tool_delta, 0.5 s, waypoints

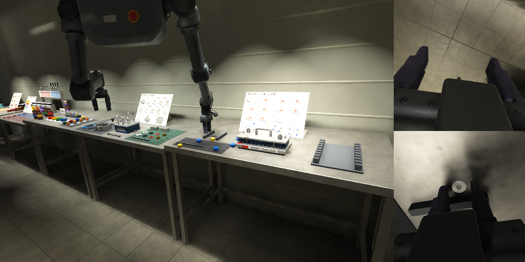R 39 479 1502, 1 100 0, 56 0 83, 35. L -634 245 1402, 0 100 0, 94 0 -33, 94. Base. Camera 505, -2 30 95, 100 8 0

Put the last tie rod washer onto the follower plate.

R500500514500501500465 L500500500 B500500500
